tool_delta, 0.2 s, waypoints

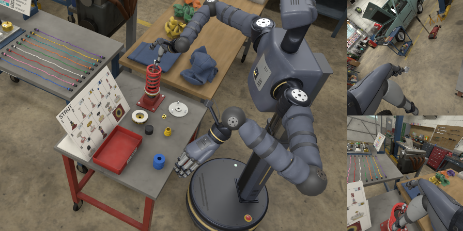R 33 1154 1387, -41 91 -1, -28 -12 95, 96, tips 15 -12 123, 24 106 124, 6 107 125, -10 40 66, -21 39 59. L 172 960 626, 0 100 0, 87 0 50, 96, tips 15 12 123, 21 -106 124, 4 -106 125, -13 -107 122, -28 -104 102. Base. Camera 1512, 9 76 65, 99 -11 0

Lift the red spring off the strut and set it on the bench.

R453496578499500501500t500501500i500499500m500500500r500500500l500500500 L500500501 B500500500
